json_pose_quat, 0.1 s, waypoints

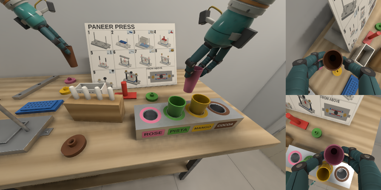R 512 -20 139, 23 27 -94, 75 -66 0, 34, tips 0 -25 145, 12 27 147, -12 25 146. L 485 489 173, 39 -23 -89, -53 -85 -1, 33, tips 0 25 145, 12 -25 146, -12 -25 146. Base. Head 21 36. Camera 190 31 255, 76 29 -59, 35 -94 0
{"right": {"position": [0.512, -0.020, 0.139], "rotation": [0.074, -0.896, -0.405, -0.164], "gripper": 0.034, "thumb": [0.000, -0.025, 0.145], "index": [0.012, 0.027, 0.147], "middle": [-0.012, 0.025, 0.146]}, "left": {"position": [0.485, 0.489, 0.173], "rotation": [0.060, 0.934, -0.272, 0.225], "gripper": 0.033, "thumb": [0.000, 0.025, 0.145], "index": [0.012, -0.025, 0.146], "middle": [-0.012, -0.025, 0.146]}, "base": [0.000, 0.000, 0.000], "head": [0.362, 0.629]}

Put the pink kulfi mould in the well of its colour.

{"right": {"position": [0.467, 0.010, 0.171], "rotation": [0.101, -0.827, -0.533, -0.149], "gripper": 0.020, "thumb": [0.000, -0.014, 0.142], "index": [0.012, 0.017, 0.145], "middle": [-0.012, 0.017, 0.144]}, "left": {"position": [0.451, 0.428, 0.229], "rotation": [0.062, 0.930, -0.285, 0.223], "gripper": 0.018, "thumb": [0.000, 0.008, 0.139], "index": [0.012, -0.010, 0.142], "middle": [-0.012, -0.012, 0.142]}, "head": [0.348, 0.622]}
